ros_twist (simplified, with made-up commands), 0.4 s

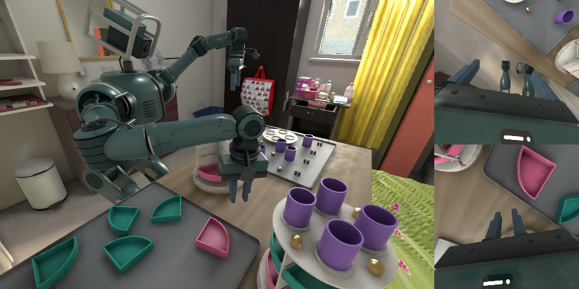R 519 -395 886, -2 1 -100, -94 -34 2, 22. L 460 170 1067, 0 0 -100, -12 -99 0, 110. Base. Camera 515 -791 1240, -13 88 -46, 99 15 2

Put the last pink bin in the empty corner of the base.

right_twist: {linear: {x: -0.053, y: -0.127, z: -0.065}, angular: {x: -0.01, y: -0.04, z: 0.37}}
right_gripper: {position: 0.022}
left_twist: {linear: {x: 0.000, y: 0.000, z: 0.000}, angular: {x: 0.00, y: 0.00, z: 0.00}}
left_gripper: {position: 0.110}
cmd_vel: {linear: {x: 0.000, y: 0.000}, angular: {z: 0.000}}
